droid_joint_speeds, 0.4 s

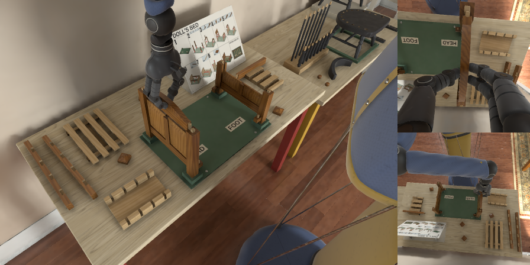R joints 97 23 -113 109 -68 -1 107, 674 -22 1084, 0 3 -100, 38 93 3, 12, tips 0 -17 176, 15 17 178, -15 17 178. Torso joints 948. Base. Camera 317 528 1694, 26 -59 -77, -91 -42 2

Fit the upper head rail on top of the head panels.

[-0.03, 0.00, -0.01, -0.02, 0.02, -0.03, -0.02, 1.00, 0.000, 0.000, 0.000, 0.000, 0.000, 0.000, 0.000, 0.000, 0.000, 0.000, 0.000, 0.000, 0.000]
